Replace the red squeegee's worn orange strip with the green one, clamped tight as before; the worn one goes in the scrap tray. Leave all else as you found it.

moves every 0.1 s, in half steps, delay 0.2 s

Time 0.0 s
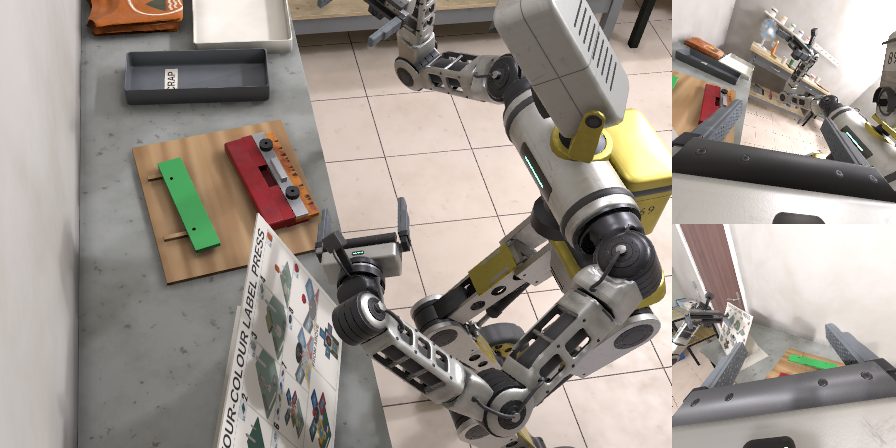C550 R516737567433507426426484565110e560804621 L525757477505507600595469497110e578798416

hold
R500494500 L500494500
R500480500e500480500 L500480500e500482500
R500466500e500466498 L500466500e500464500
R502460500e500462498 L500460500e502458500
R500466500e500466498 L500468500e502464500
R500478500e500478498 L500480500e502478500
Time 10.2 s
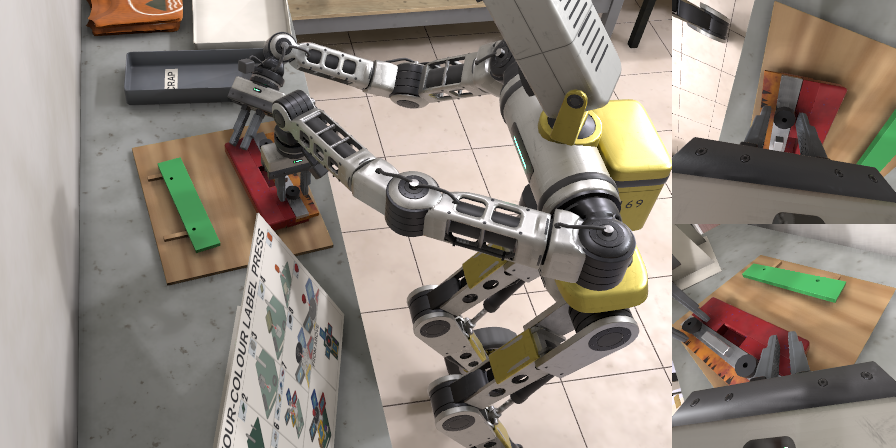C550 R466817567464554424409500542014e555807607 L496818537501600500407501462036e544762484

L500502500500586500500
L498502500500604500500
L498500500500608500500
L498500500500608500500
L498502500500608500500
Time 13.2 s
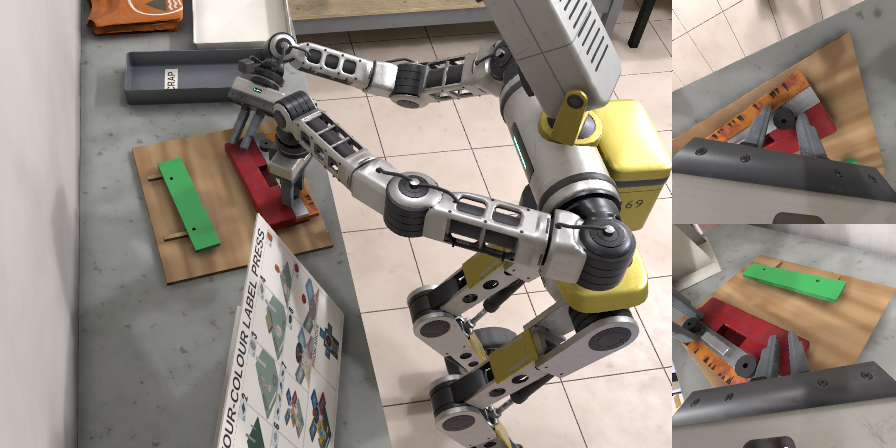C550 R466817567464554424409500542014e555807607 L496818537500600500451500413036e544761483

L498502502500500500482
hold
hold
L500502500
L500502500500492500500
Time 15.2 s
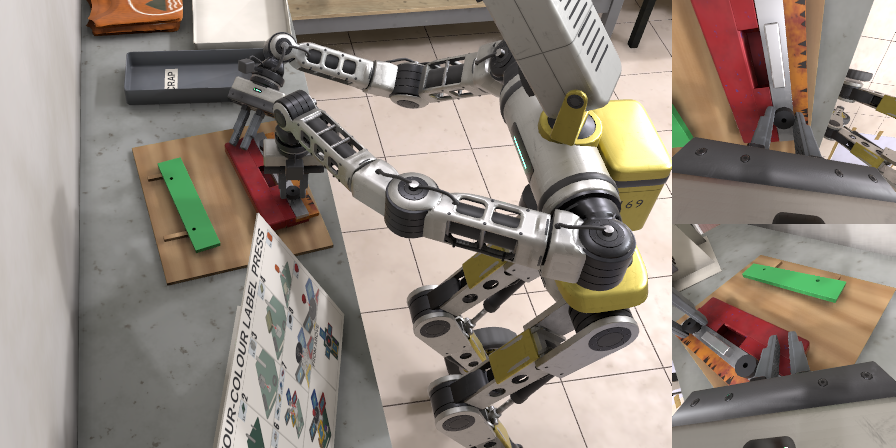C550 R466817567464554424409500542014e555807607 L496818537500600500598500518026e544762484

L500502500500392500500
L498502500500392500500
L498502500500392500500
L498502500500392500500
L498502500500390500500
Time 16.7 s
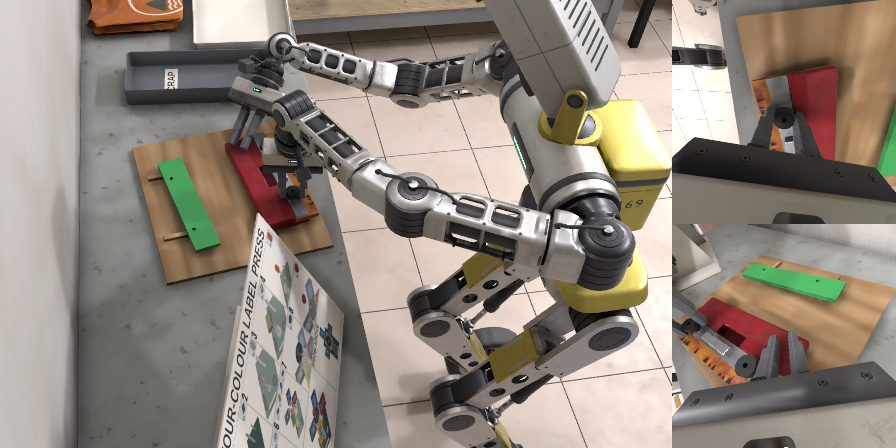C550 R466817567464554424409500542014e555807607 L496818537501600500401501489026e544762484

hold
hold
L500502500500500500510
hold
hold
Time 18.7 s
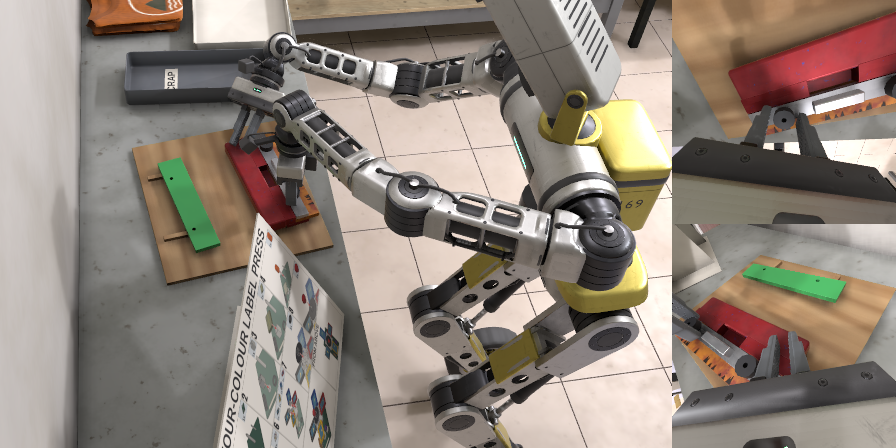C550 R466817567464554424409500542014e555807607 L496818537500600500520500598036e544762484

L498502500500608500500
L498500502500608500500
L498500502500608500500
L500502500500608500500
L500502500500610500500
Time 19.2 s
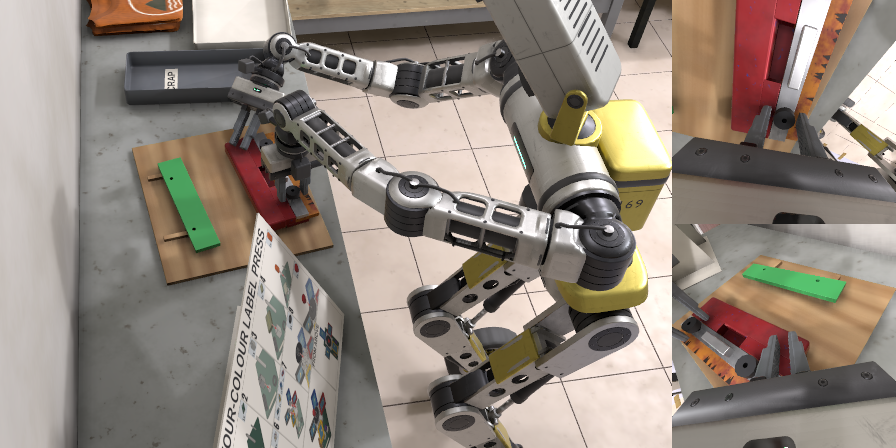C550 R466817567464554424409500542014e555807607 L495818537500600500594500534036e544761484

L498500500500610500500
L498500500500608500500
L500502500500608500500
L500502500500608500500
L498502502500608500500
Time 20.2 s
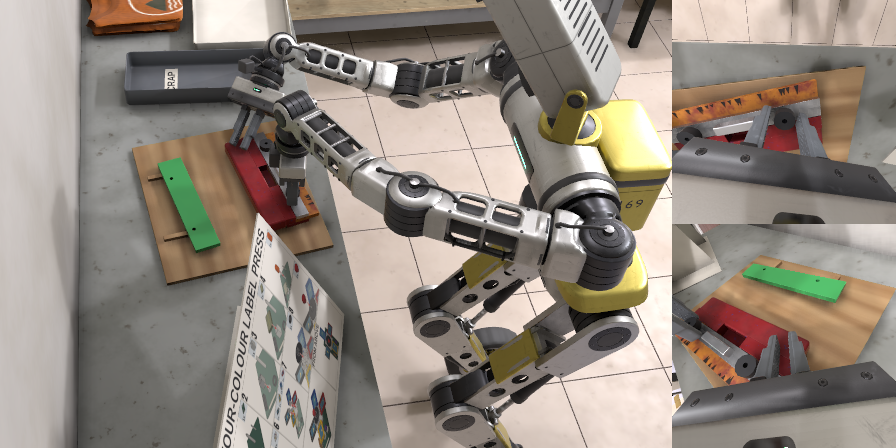C550 R466817567464554424409500542014e555807607 L496818537500600500487500401036e544761483

L500502500500540500500
L498502500
hold
L500502502498500498482
hold
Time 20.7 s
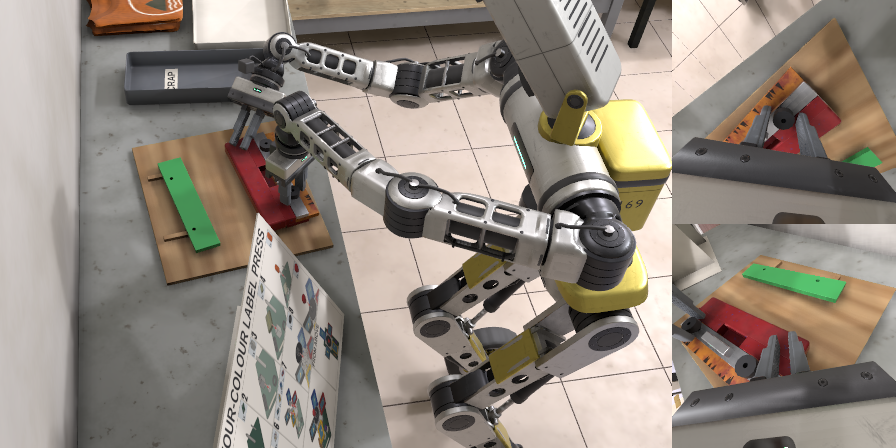C550 R466817567464554424409500542014e555807607 L495818537500600501442500418036e544761483

L500500500500500500500
hold
L498500500500476500500
L498500500500432500500
L498500500500402500500
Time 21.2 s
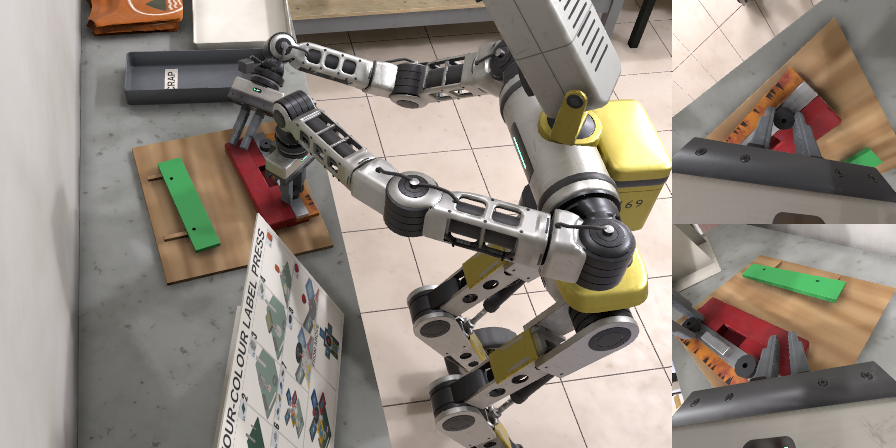C550 R466817567464554424409500542014e555807607 L496818537500600500444500417026e544761483

L498500500500392500500
L498500500500392500500
L498500500500392500500
L498500500500392500500
L498500500500390500500
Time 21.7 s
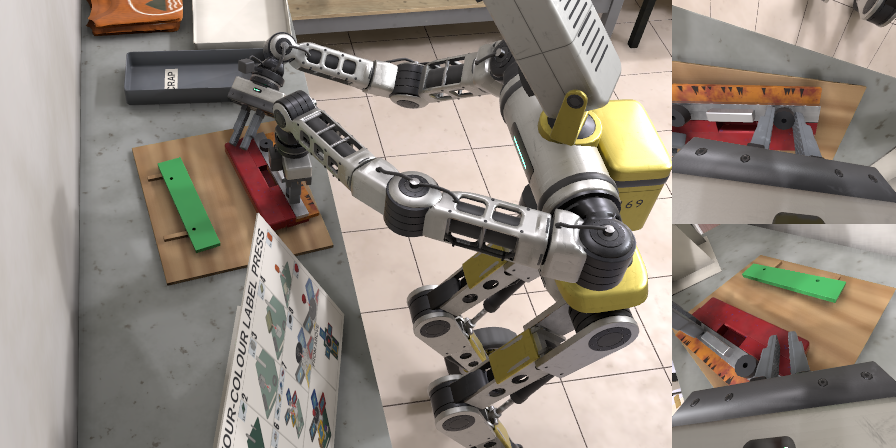C550 R466817567464554424409500542014e555807607 L496818537500600500532500405026e544761483

L498500500500390500500e500506502
L498500500500392500500
L498500500500392500500
L498500500500392500500
L498500500500392500500
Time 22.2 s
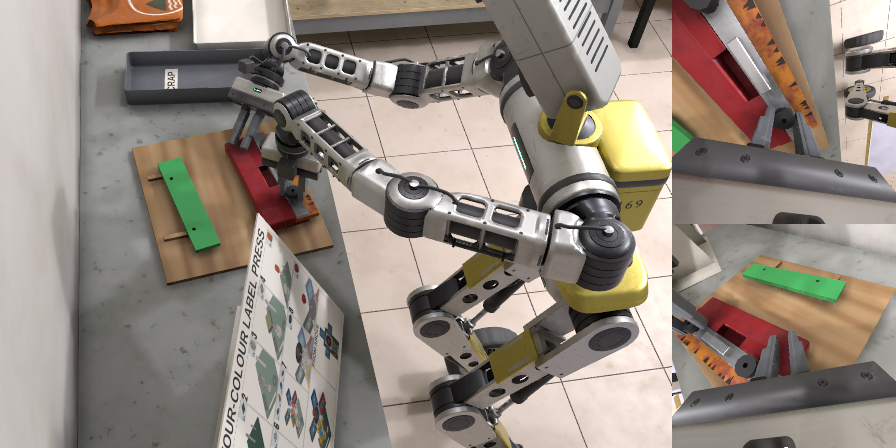C550 R466817567464554424409500542014e555807607 L496818537500600500597500478026e544762483

L498500500500390500500
L498500500500390500500
L498500500502392500500
L498500500502392500500
L498500500500392500500
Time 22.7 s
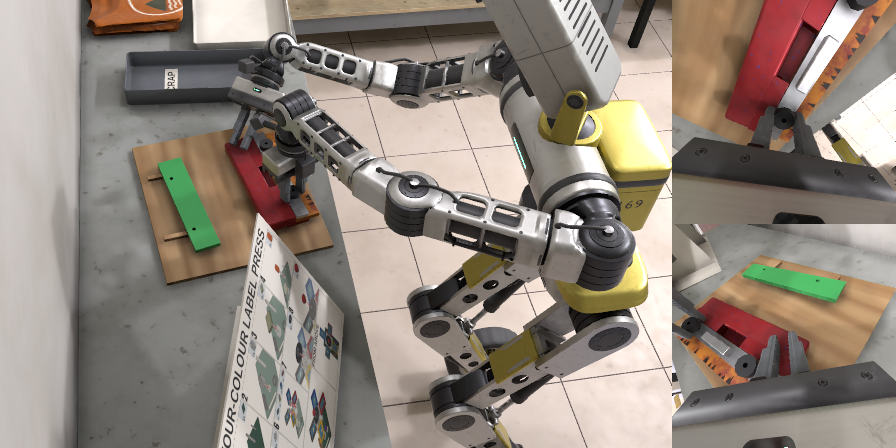C550 R466817567464554424409500542014e555807607 L496818537500600499570501572026e544762484

L500500500500392500500
L500500500500390500500
L500500500500390500500
L500500500500392500500
L500500500500392500500
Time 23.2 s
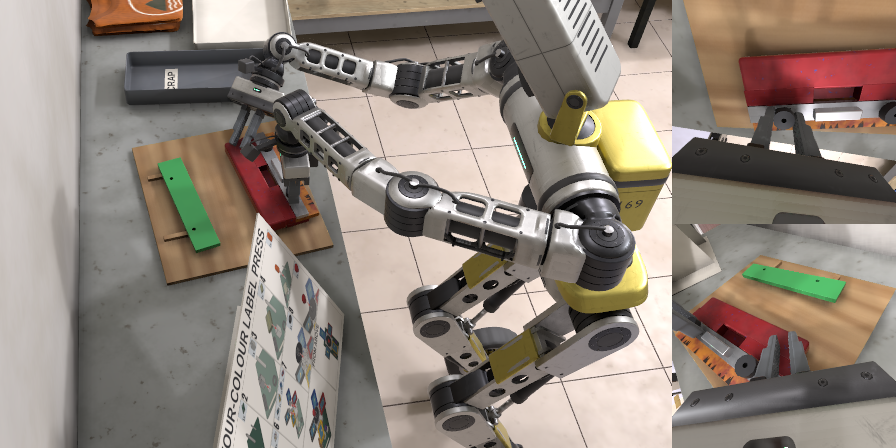C550 R466817567464554424409500542014e555807607 L496818537500600499475501597026e544762484

L500500500500392500500
L500500500500392500500
L500500500500392500500
L500500500500392500500
L500500500500392500500e501510496
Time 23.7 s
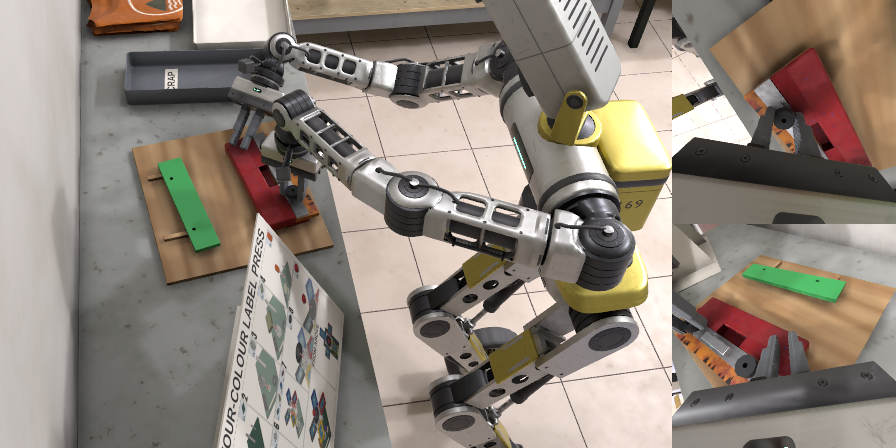C550 R466817567464554424409500542014e555807607 L496818537500600500405500530026e544762484

L500500500500416500500
L500500500500458500500
hold
hold
L498500500500500500510
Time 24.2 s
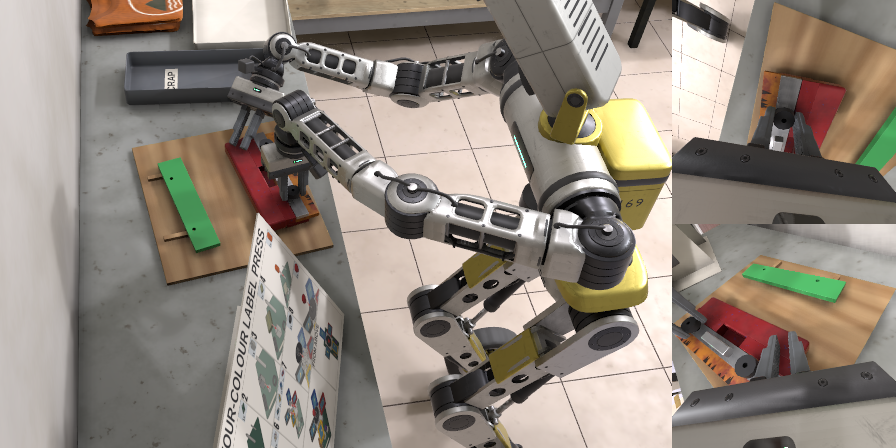C550 R466817567464554424409500542014e555806607 L496818537501600500408501462026e544763484

hold
L500502502
hold
L500502502500510500500
L500500502500546500500
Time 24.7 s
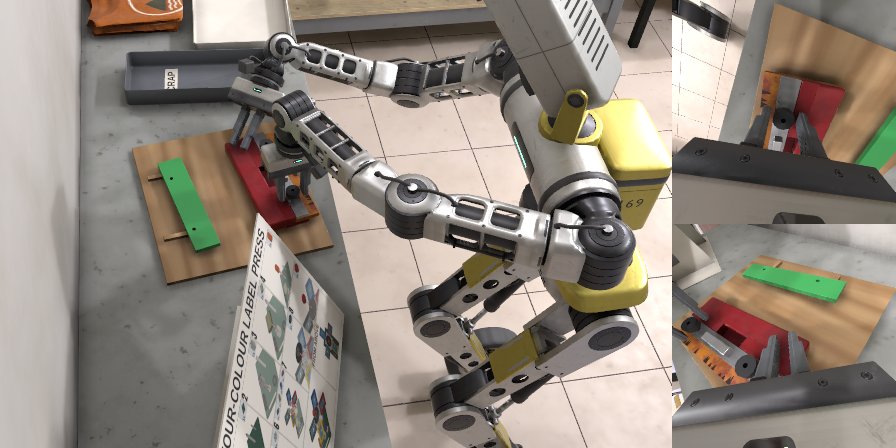C550 R466817567464554424409500542014e555806607 L496818537501600500408501461036e544763484

L498500500500586500500
L498502500500604500500
L498502500500608500500
L500502502500610500500
L500500502500608500500
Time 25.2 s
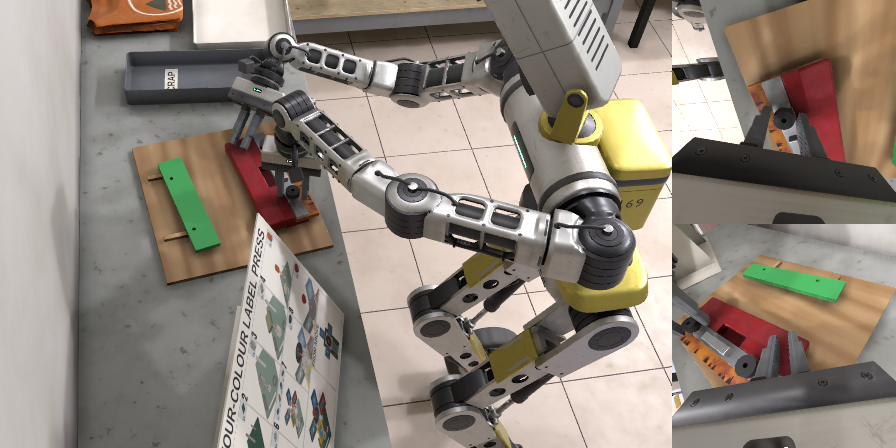C550 R466817567464554424409500542014e555806607 L496818537501600500403500524036e544763484

L498500500500608500500
L498502500500608500500
L498502500500608500500
L500502502500608500500
L500502500500610500500
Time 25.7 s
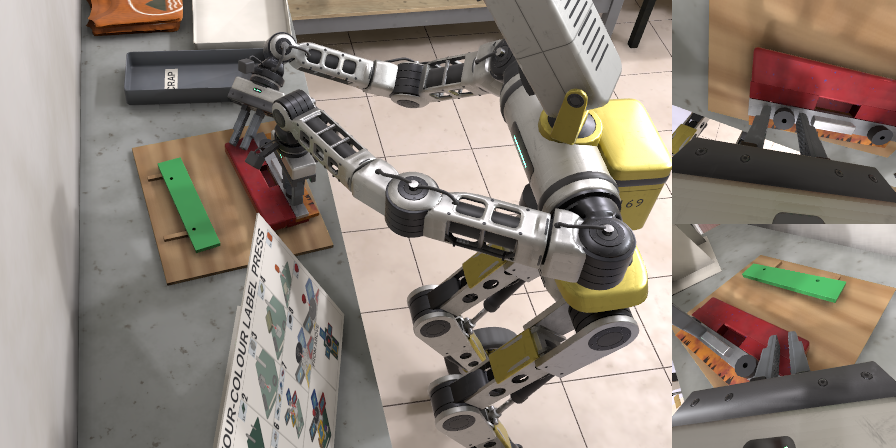C550 R466817567464554424409500542014e555806607 L495818537500600500470500595036e544762484

L498502500500610500500
L498500500500608500500
L498500502500608500500
L498502502500608500500
L500502502500608500500
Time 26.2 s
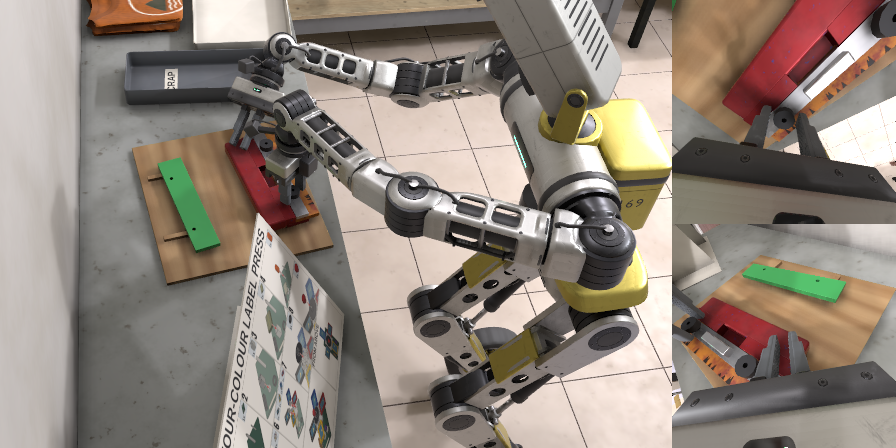C550 R466817567464554424409500542014e555806607 L496818537500600500566500575036e544762484

L500500502500608500500
L498500500500608500500
L498502500500608500500
L498502500500608500500
L498502500500608500500
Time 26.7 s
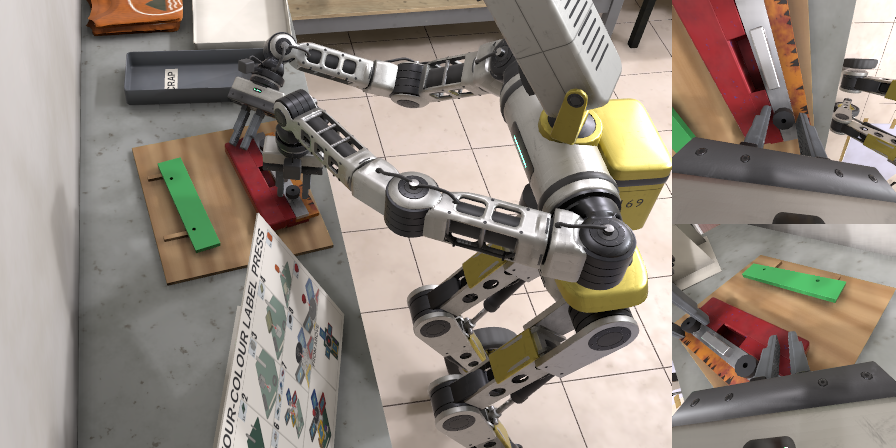C550 R466817567464554424409500542014e555806607 L496818537499600500599501484036e544761483

L498502500500608500500
L498500500498610500500
L500500500498610500500
L500502502500608498500
L498502500500608498500
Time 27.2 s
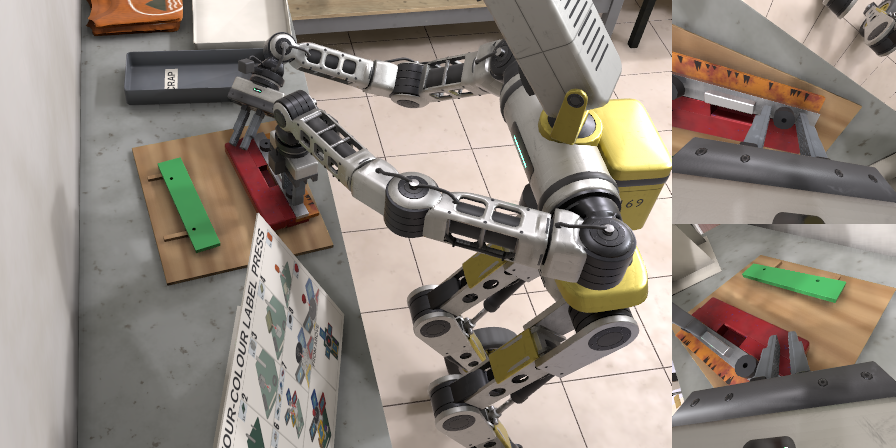C550 R466817567464554424409500542014e555806607 L495818537499600500537500407036e544761483

L500502500500608500500
L500500500500600500500
L498500500500564500500
hold
hold
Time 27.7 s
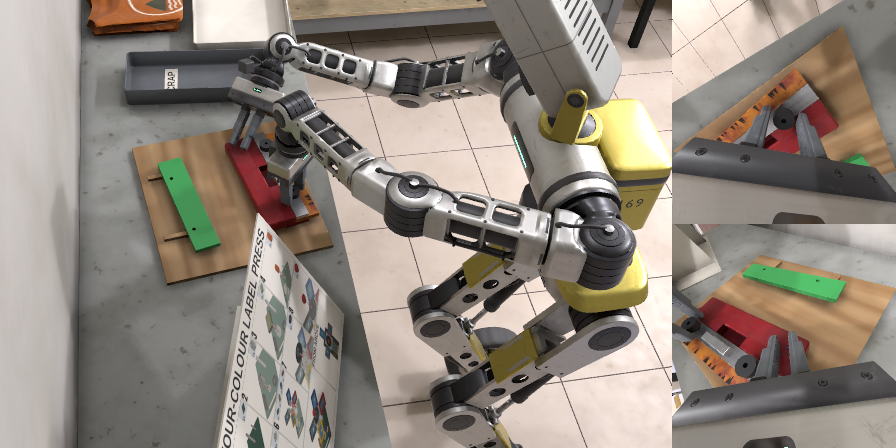C550 R466817567464554424409500542014e555806607 L496818537500600500446501416036e544761483

L498502502500500500482
hold
hold
hold
L500502502500492500500
L500502502500454500500
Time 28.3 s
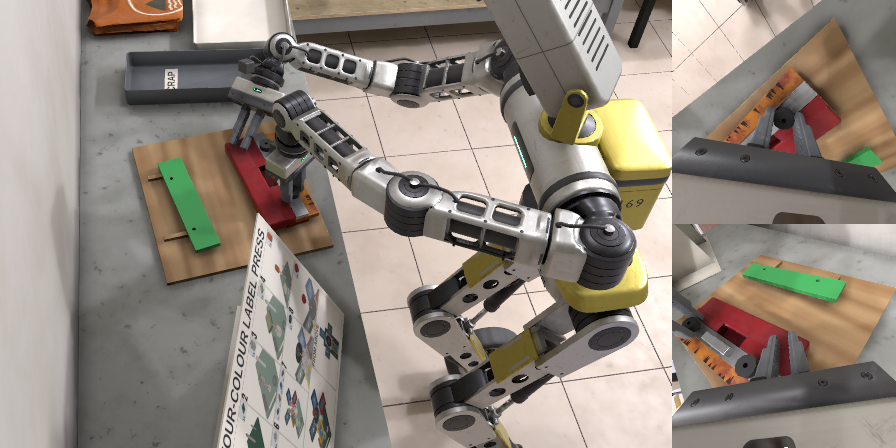C550 R466817567465554424409500542014e555806607 L496818537500600500442500418027e544761483

L500502502500414500500
L498502502500396500500
L498502500500392500500
L498502500500392500500
L498502500500392500500
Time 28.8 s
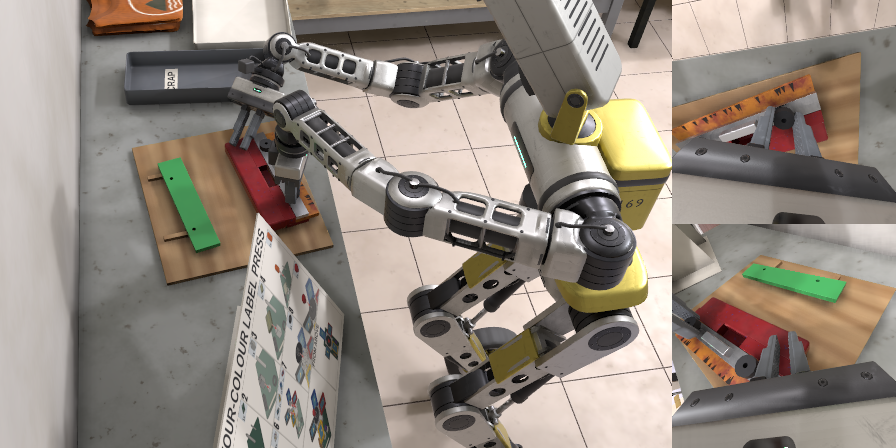C550 R466817567465554424409500542014e555806607 L496818537500600500492500400027e544761483

L498502502500390500500
L498502502500390500500
L498502500500392500500
L498502500500392500500e500508500
L498502500500390500500
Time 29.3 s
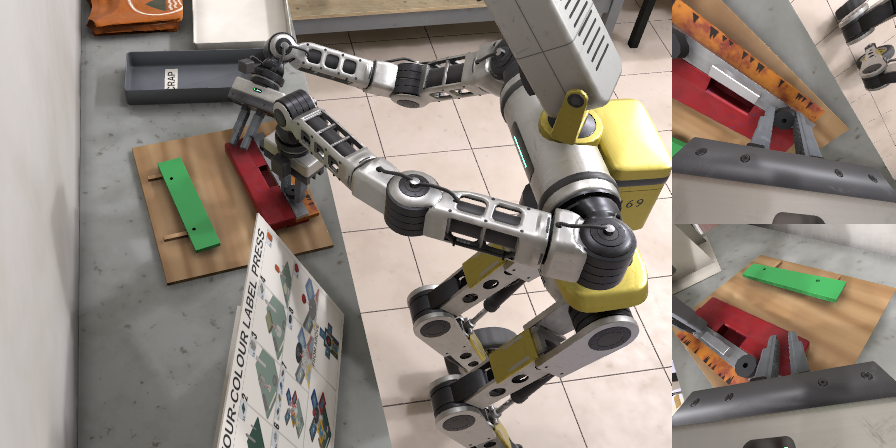C550 R466817567465554424409500542014e555806607 L495818537500600500581500442027e544761483

L498502500500390500500
L500502500500392500500
L500502500500392500500
L500502500500392500500
L500502500500392500500
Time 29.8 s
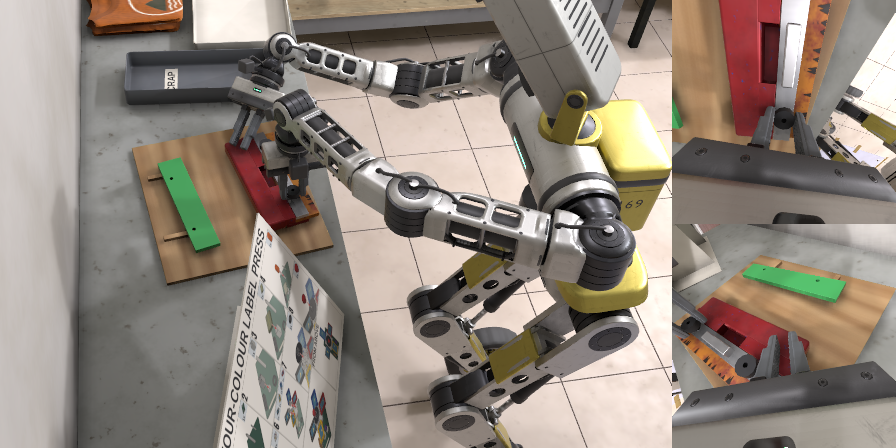C550 R466817567464554424409500542014e555807607 L495818537500600500592501539027e544762484

L500502500500392500500
L500502500500392500500
L500502500500390500500
L500502500500390500500
L500502500500392500500
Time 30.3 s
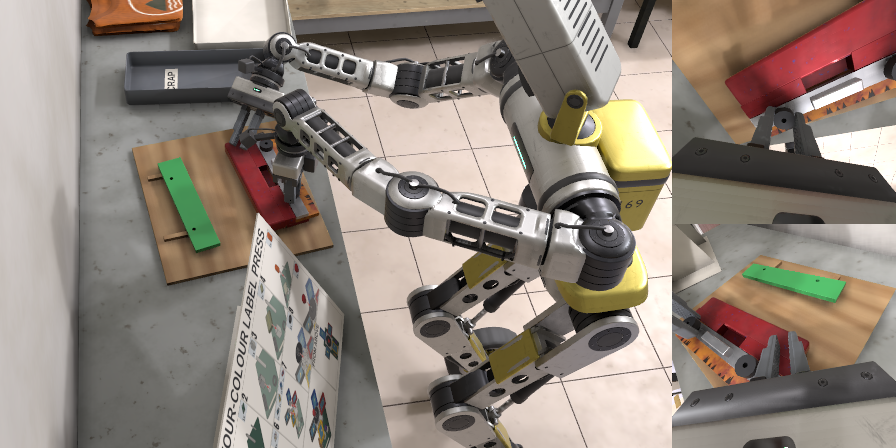C550 R466817567464554424409500542014e555807607 L495818537500600500516500599027e544762484

L500502500500392500500
L500502500500392500500
L500502502500392500500
L500502502500392500500
L500502502500392500500
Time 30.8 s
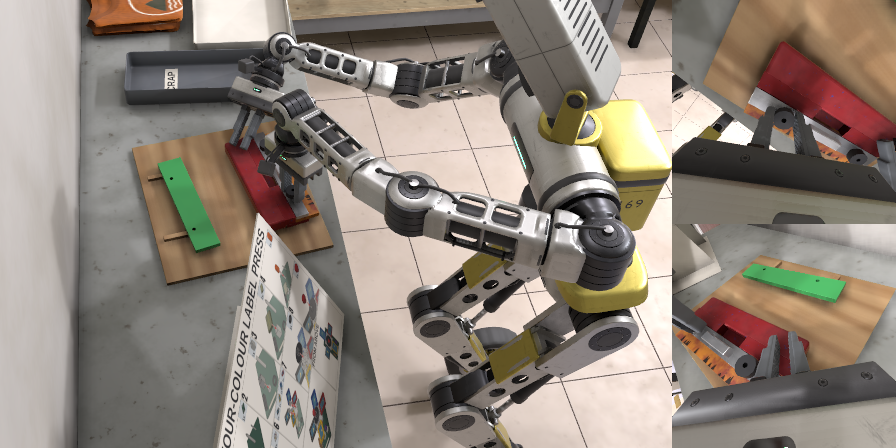C550 R466817567464554424409500542014e555807607 L496818537500600500424501565026e544762484

L500502500500392500500
L500502500500398500500
L500502502500436500500
L500502502500478500500
hold
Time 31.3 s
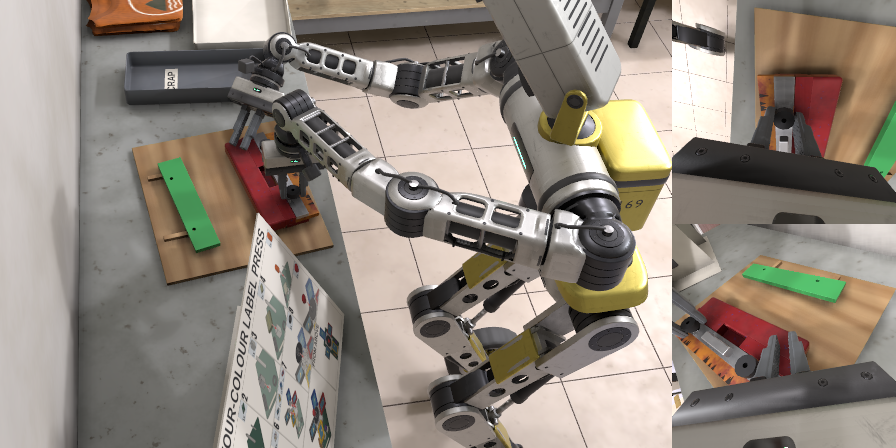C550 R466817567464554424409500542014e555807607 L496818537500600500404501471026e544762484

L500502502500500500500
L500502502500500500510
hold
hold
hold
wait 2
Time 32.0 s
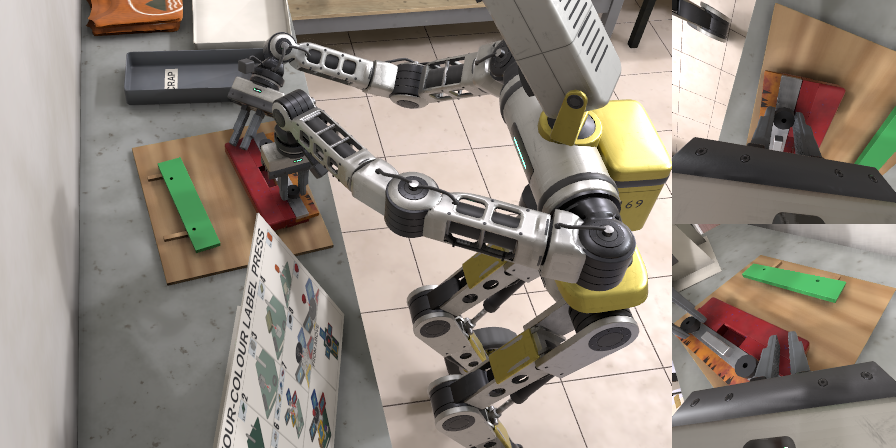C550 R466817567464554424409500542014e555807607 L496818537500600500408501461028e544762484

L496500497500508500500
L496500497500546500500
L498502500500586500500
L500502502500604500500
L500500502500608500500
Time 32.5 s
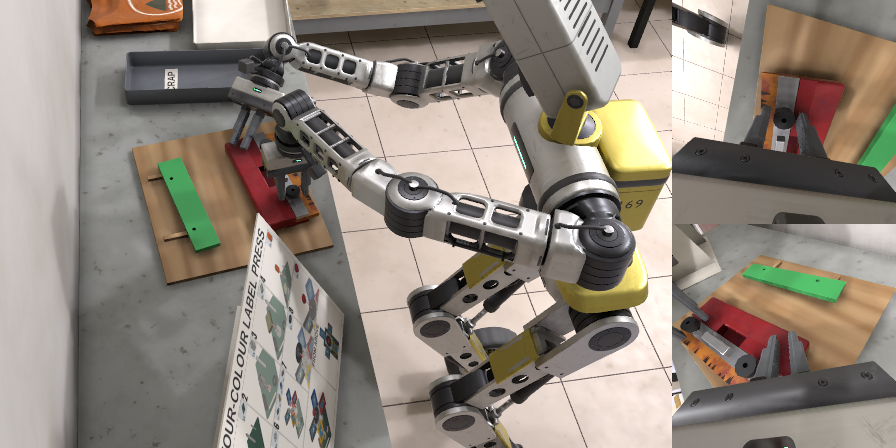C550 R466817567464554424409500542014e555807607 L496818537500600500403500475036e544762484

L498500500500608500500
L498502500500608500500
L498502500500608500500
L498500502500608500500
L498500502500608500500
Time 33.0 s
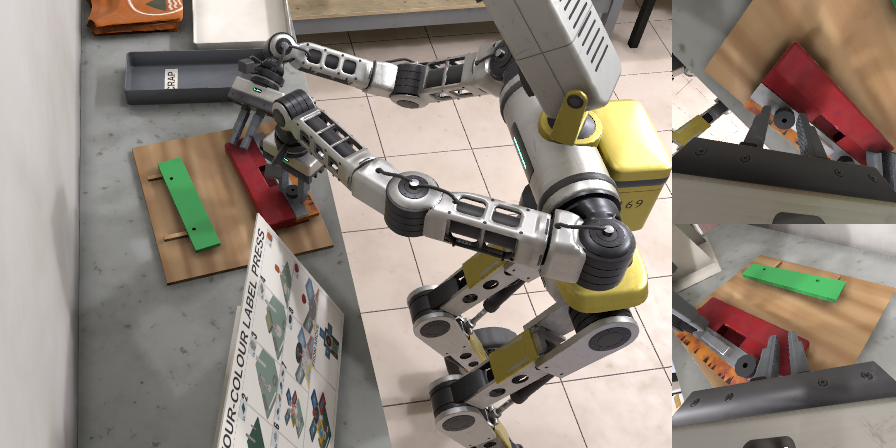C550 R466817567464554424409500542014e555807607 L496818537501600500427500568036e544761484

L498502500500610500500
L498502500500610500500
L498502500500608500500
L500502502500608500500
L500500502500608500500
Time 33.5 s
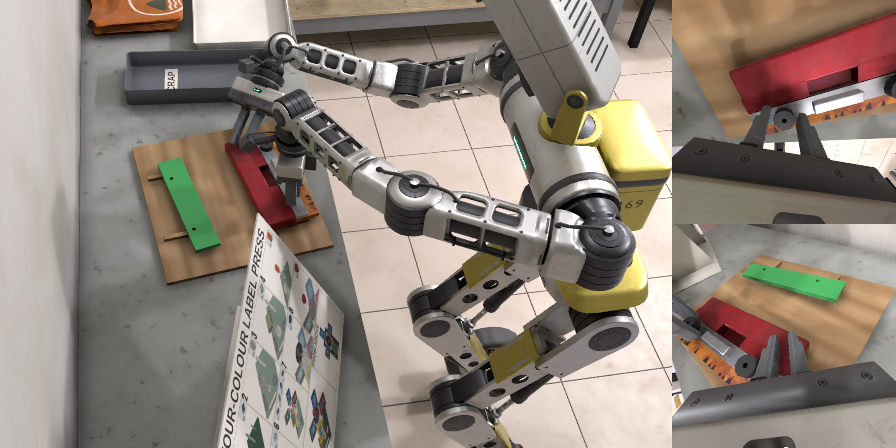C550 R466817567464554424409500542014e555807607 L495818537500600500520500598036e544761484

L498500500500608500500
L498502500500608500500
L498502500500608500500
L498502502500608500500
L498502500500610500500
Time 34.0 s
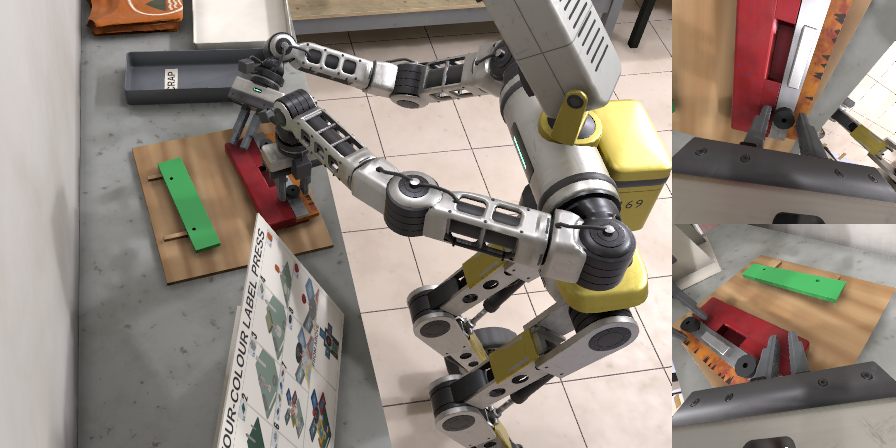C550 R466817567464554424409500542014e555807607 L496818537499600500594501534036e544761483

L500502500500610498500
L500500500500608498500
L500500502500608500500
L498502500500608500500
L498502500500608500500
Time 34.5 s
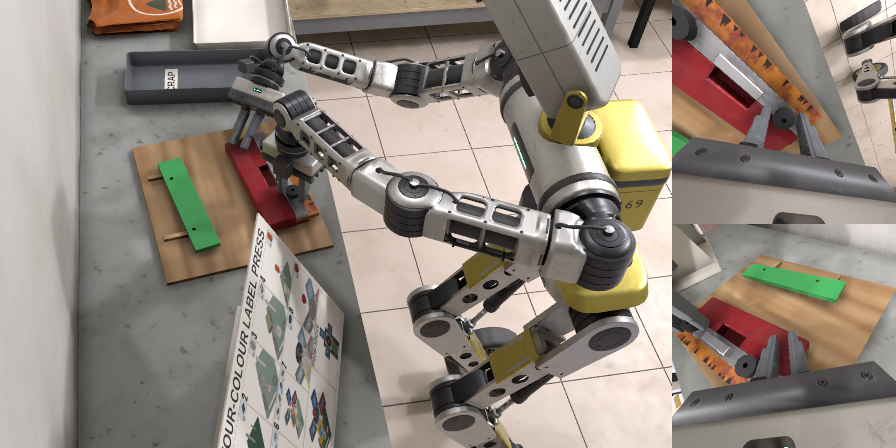C550 R466817567464554424409500542014e555807607 L496818537500600501578500437036e544761483

L500502502500608500500
L498500500500608500500
L498500500500610500500
L498502500500602500500
L500502502500562500500
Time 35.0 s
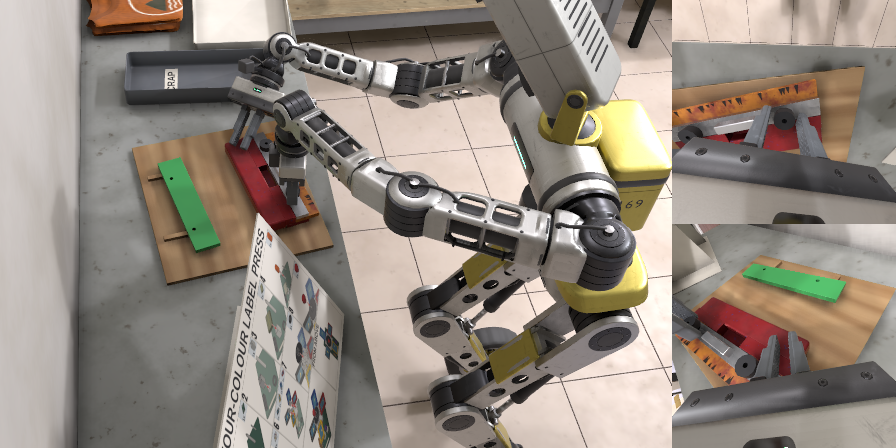C550 R466817567464554424409500542014e555807607 L496818537500600501488501401036e544761483

L500502502500522500500
hold
L498502500498500500482
hold
L500500500500500500500
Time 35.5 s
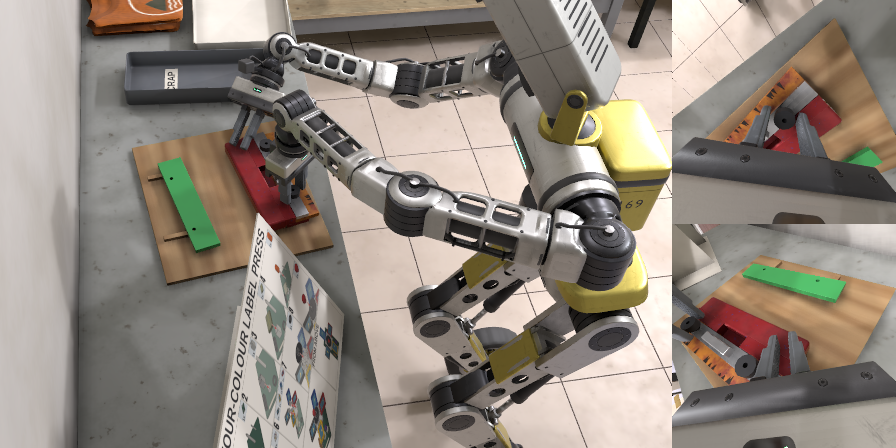C550 R466817567464554424409500542014e555807607 L496818537500600501442501418036e544761483

hold
L500500500500492500500
L500500502500456500500
L500500502500420500500
L500500502500402500500
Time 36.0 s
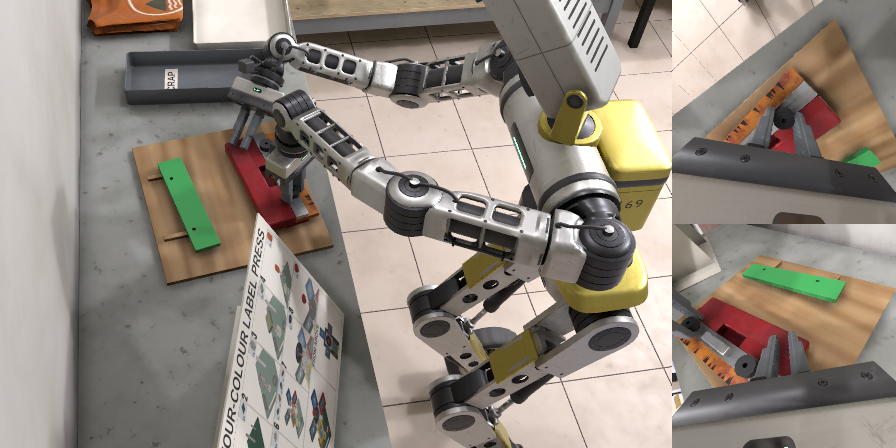C550 R466817567464554424409500542014e555807607 L495818537500600500444500417027e544761483

L500500500500398500500
L500500500500398500500
L500500500500398500500
L500500502500398500500
L500500502500398500500e502508500
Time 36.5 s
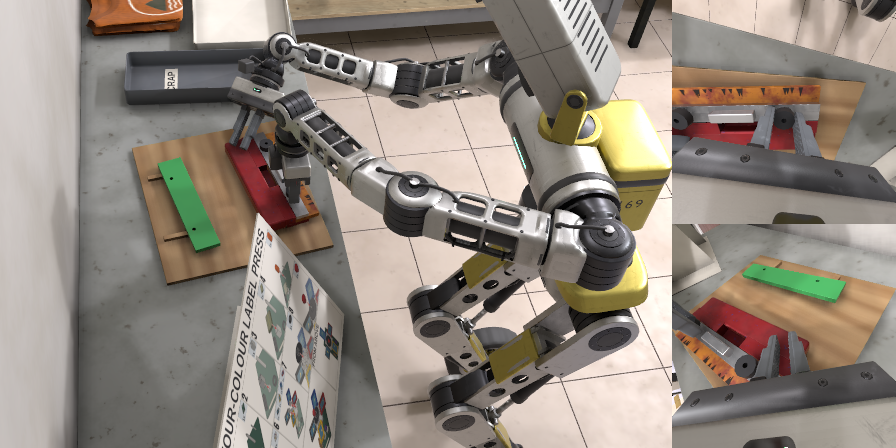C550 R466817567464554424409500542014e555807607 L495818537500600500527500404027e544761483

L500500502500398500500
L500500502500398500500
L498500502500398500500
L498500502500398500500
L498500502500398500500
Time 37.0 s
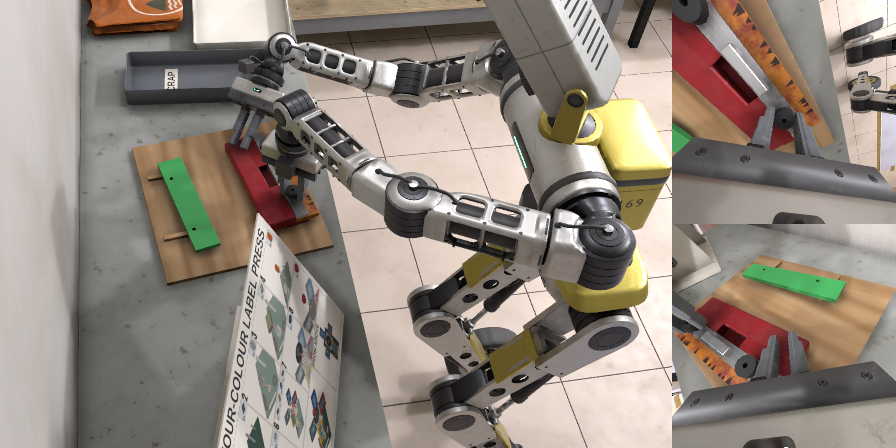C550 R466817567464554424409500542014e555806607 L496818537500600500594500467027e544762483

L498500500500398500500
L498500502500398500500
L498500502500398500500
L498500502500398500500
L498500500500398500500
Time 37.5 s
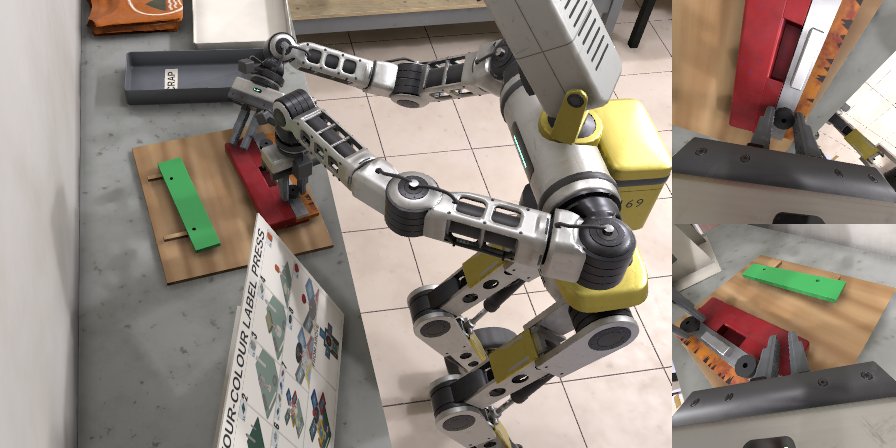C550 R466817567464554424409500542014e555806607 L496818537500600499581500558027e544762484

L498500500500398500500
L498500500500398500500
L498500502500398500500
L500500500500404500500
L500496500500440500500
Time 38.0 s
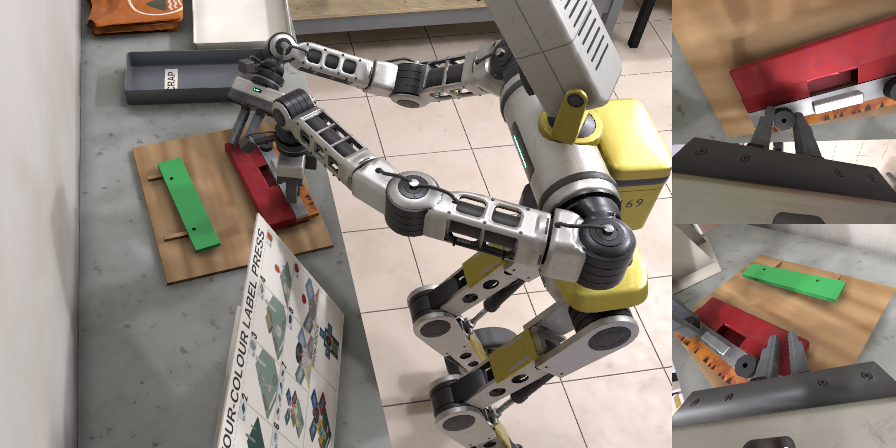C550 R466817567464554424409500542014e555806607 L496817537500600500499500600027e544762484

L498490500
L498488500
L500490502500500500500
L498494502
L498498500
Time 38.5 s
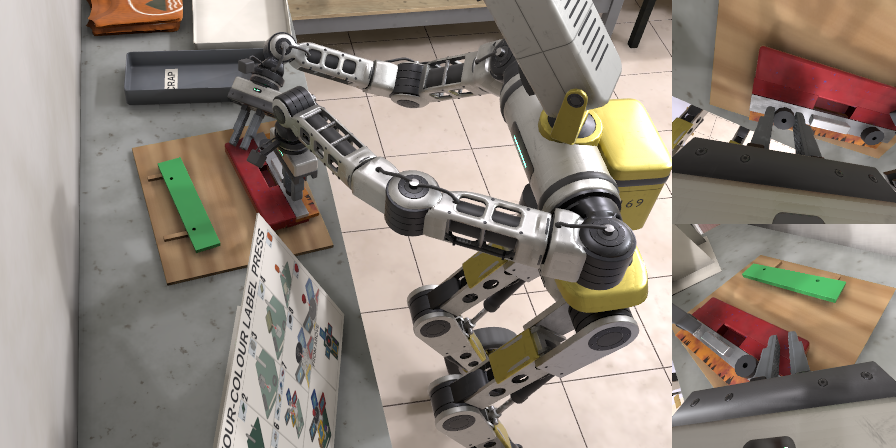C550 R466817567464554424409500542014e555806607 L496815537500600500455500589027e544761484

hold
hold
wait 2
L498502502
hold
L498502502
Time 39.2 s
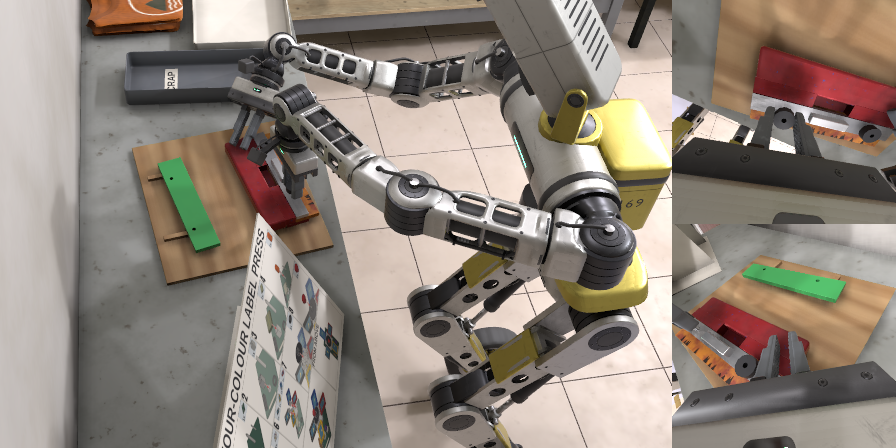C550 R466817567464554424409500542014e555806607 L496814537500600500455500589027e544760483

hold
hold
L506502491500508500500
L512502480500520500500
L519500465500532500500
R502516500505502497500 L527500454500544500500
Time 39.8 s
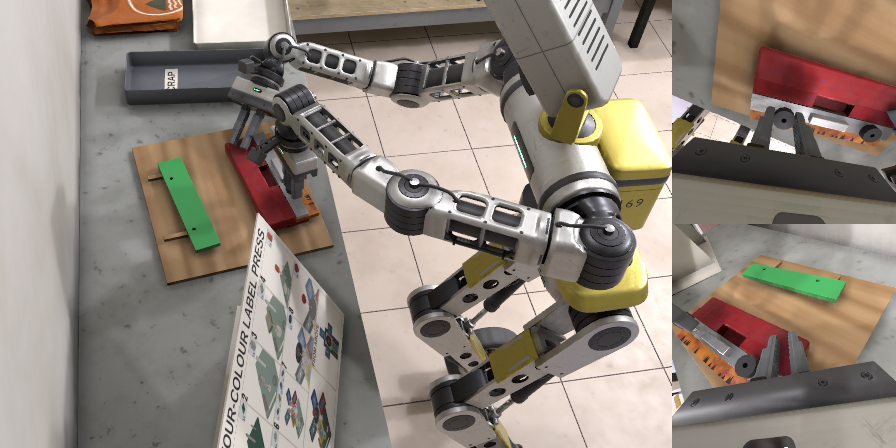C550 R466817567464554424409500542014e555806607 L496815536500600500457500590027e543760482

R502512500511508494500 L532500449498550498500
R500506502518516489500 L532500447498550498500
R499496508525528484500e498494510 L532500449500550498500
R498484510530536479500e488486510 L532504451500550498500
R500474510533540476500e477474506 L523518464500550500500
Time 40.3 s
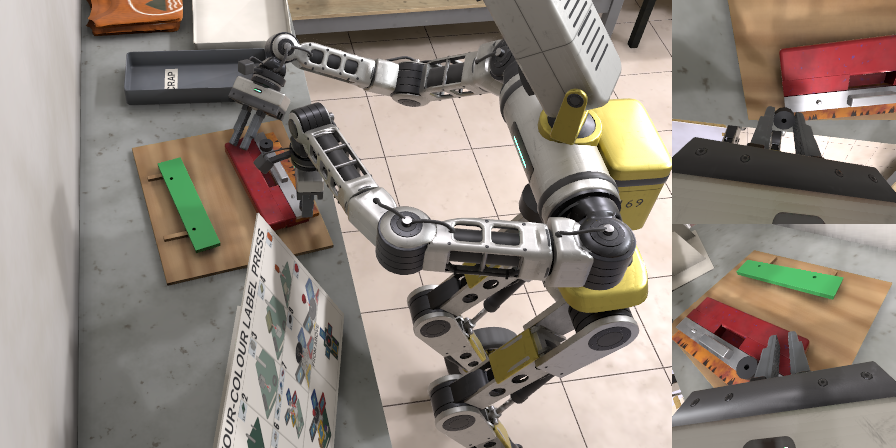C550 R466817567462560430412500547014e556806608 L503815524500600500495500600027e540761462

R504474509531542473503 L514534478500550500500
R509480508528542471500 L506540491498542500500
R515486505526542468509 L502538498498532500500
R524488502522542468500 L500528500500518500500
R531492500521542465508e464462485 L500520500
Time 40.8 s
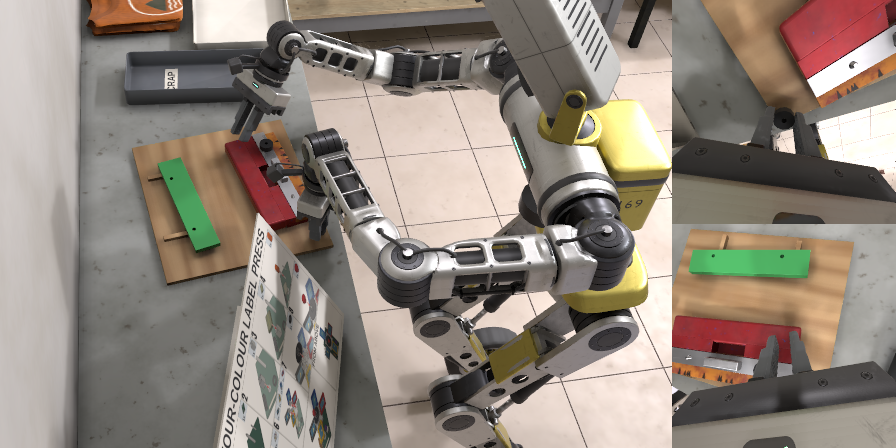C550 R467812570460585466435500576017e550799609 L509821516500600500540500592027e541764451

R535496496517540463500e466450496 L500510500
R538498495513540462508e470448498 L500502502500498500510
R536498495511536465500e474456495
R530498493508530471500e481464494 L500502500500500500500
R521498496504522480500e487474495
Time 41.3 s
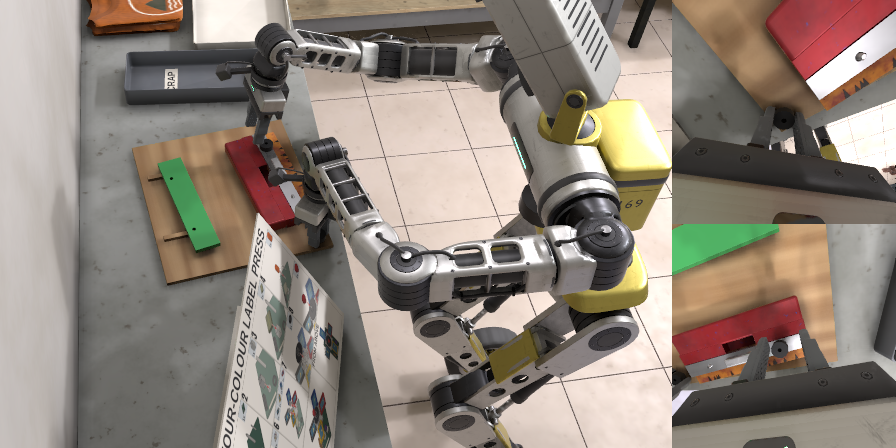C550 R476810569484598494469500595042e540788606 L509825516500600500547500588028e541766452

R513498496502514488500e492484499
R506500499501506494500
L498498500502500502500
L498490502504502509500
L495482503509506516500
